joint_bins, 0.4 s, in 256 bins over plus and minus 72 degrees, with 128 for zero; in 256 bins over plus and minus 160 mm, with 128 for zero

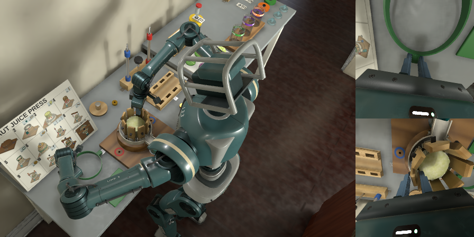R joints 97 18 -107 107 -89 74 -114, 384 -16 170, 2 0 -100, -38 92 -1, 25. L joints 80 65 -112 94 -98 59 -58, 427 381 34, 1 0 -100, -100 1 -1, 17. Torso joints 454. Base. Camera -175 659 1395, 26 -50 -82, -80 -59 11

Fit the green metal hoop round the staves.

132 130 132 129 133 132 127 125 144 131 137 146 133 152 122 22 128 128 128 128
